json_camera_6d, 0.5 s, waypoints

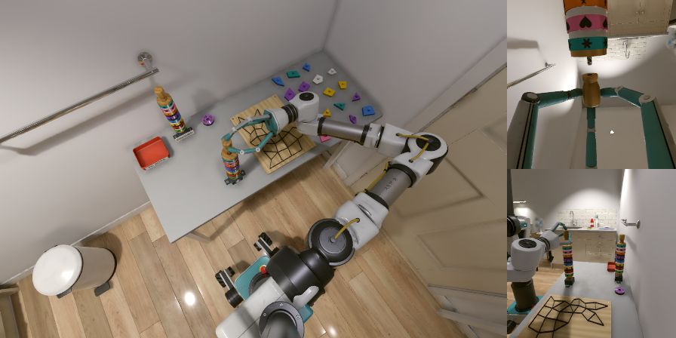R -77 -82 712, -87 43 -25, 45 46 -76, 26, tips 0 -22 199, 19 11 199, -13 7 197. Camera 1722, 0 -36 -93
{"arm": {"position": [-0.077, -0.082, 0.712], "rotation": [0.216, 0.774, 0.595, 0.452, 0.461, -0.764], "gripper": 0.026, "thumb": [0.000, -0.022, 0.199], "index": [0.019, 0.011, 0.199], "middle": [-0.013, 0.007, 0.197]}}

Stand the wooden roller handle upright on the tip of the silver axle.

{"arm": {"position": [-0.076, -0.079, 0.719], "rotation": [0.216, 0.774, 0.596, 0.451, 0.462, -0.764], "gripper": 0.010, "thumb": [0.000, -0.013, 0.196], "index": [0.010, 0.001, 0.196], "middle": [-0.011, 0.005, 0.197]}}
